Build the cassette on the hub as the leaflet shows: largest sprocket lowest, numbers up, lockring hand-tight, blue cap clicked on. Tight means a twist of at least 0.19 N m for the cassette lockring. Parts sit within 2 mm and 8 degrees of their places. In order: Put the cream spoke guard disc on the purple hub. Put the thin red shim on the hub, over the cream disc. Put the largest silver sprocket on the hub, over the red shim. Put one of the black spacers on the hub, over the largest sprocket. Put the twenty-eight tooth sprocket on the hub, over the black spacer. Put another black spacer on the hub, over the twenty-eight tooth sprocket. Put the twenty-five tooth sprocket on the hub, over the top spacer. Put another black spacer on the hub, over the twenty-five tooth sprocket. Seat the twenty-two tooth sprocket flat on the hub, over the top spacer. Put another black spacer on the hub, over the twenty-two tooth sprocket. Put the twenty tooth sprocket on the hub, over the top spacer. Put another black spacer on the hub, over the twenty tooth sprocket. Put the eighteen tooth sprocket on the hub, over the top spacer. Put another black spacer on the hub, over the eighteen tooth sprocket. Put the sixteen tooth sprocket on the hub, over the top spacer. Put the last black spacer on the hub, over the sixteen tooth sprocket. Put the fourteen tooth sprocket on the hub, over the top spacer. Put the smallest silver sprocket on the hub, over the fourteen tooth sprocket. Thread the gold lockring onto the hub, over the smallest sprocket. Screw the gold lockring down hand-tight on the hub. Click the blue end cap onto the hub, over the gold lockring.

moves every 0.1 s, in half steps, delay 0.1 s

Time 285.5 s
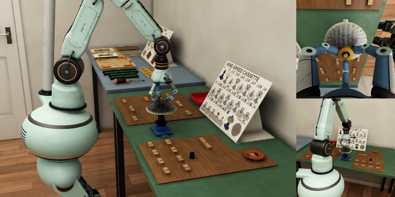C520 R516646642500600501403500525036t500474632i523513632m477514633e455522642

Rt500503500i496498500m500500499
Rt500500499i496498498m504497497
Rt500501498i495498497m506496496
R500502500500508500500t500502498i495497497m507496497
R500502500499542502500t500502499m506497498
R500502500499578502500
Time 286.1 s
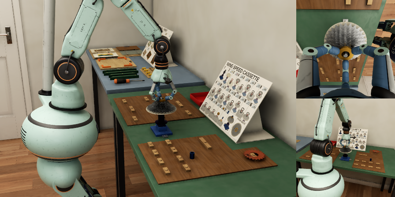C520 R516646642500600501405500531034t500475632i521512632m478513632e455522642

R501502498499596502500
R501502498499600502500
R501502498499602502500
R501502498499600502500m504496499
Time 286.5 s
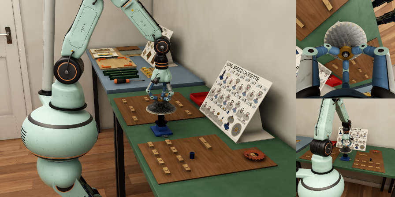C520 R516646642499600501447499585034t500475632i522512632m478513632e455522642

R501502498499600502500
R501502498499600502500
R501502498499602502500
R501502498499602502500i494499497
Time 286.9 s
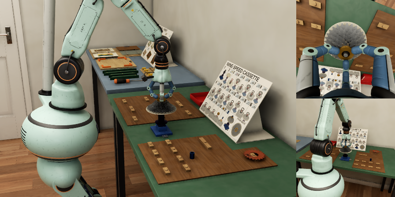C520 R516646642499600501520499598034t500475632i522511632m479514632e455522642

R498502499499600502500m503495499
R500504500499592502500
R501504498499558502500t500503499i492500497m503495499
R501504498500522500500t500504498i490501496m503493498
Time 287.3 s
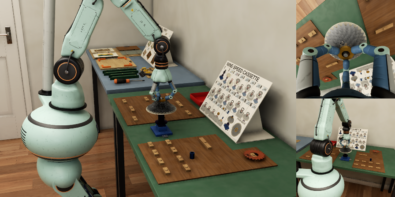C520 R516646642500600501577500564034t500475632i523510632m480514632e455522642

Ri490500496m503492498
Rt500505498i489500496m504491497
R501502498499508502500i488500495
R501502498499540502500t500506497i487499494m505490496
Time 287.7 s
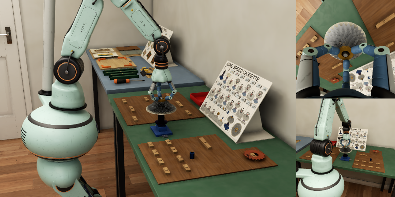C520 R516646643500600501580500560033t500475632i523510632m480514632e455522642

R500504497500568500500t500507497i486499494m506489496
R500504497500552500500
Rt500508496i485499494m507488494
R500504497i485498493m508487494
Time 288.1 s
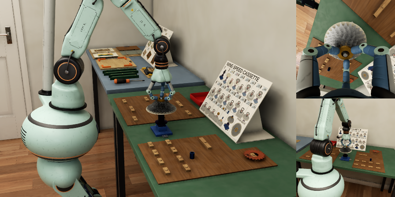C520 R516645643500600501595500530033t500475632i523510632m480514633e455522642

Rt500509495i484498492m508486493
Rt500507497i487498495m508492495
Rt500502499i495499499m502496499
Rt500499500i501500500m499501500
Rt500496500i503502500m497502500
Rt500495500i504503500m495502500
Rm496502500
hold
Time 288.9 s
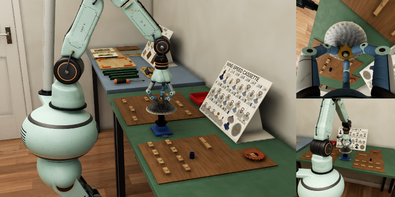C520 R516646642500600501596500530040t500471632i525511632m477516633e455522642

Rm498500500
Ri500502501
Rm499499500
Rm499499500
Ri500501500
hold
Rt500506501i495498500m504497500
hold
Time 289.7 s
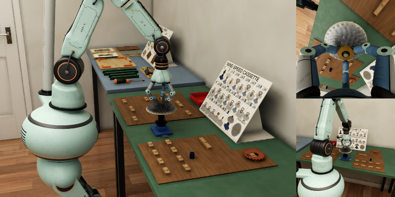C520 R516646642500600501596500530044t500470632i526515632m474515633e455522642

Rm504497500
Rt500504500i499500500m505497500
Rt500499499m501500499
Rt500504497i492496496m507496496
Rt500508495i486492492m512493492
Rt500508496i487493493m511493493
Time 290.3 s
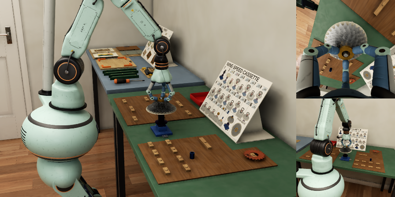C520 R516646642500600501596500530034t500475632i522513632m479512632e455522642

R500500500500508500500t500506497i490494494m509495495
R500500500499544502500i489493494m509494495
R500500500499584502500t500507496i488493493m510493494
R500500500500602500500t500508496i486495493m509491494
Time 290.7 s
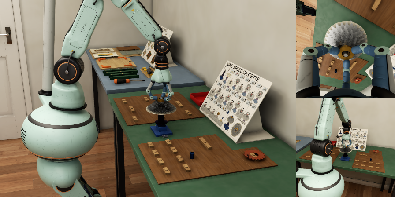C520 R516646642499600500600501498034t500474633i524509632m481515632e455522642

R500502500500598500500t500510495i485497493m508489494
R503504500499562502500i482500492m508489494
R501502498500524500500t500509495i481503491m508486493
Rt500510495i480505491m508483492
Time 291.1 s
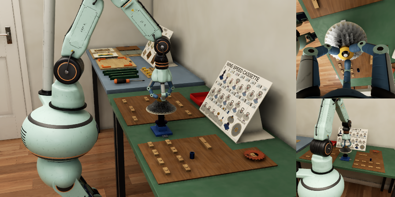C520 R516646642499600501589501454033t500476632i525504632m482517631e455522642

Ri479505490m508482491
R501502498500508500500t500511494i478505490m509481491
R501502498500540500500i477506489m509480490
R501502498500570500500i476506488m509479489
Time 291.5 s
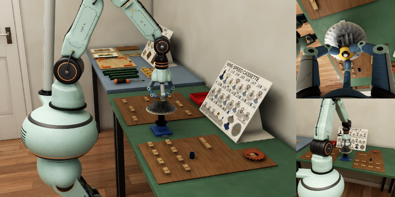C520 R516646643500600501583501444034t500476632i525503632m483519631e455522642

R500504497500556500500t500512493i475508488m508476488
Ri475510489m507472488
hold
hold
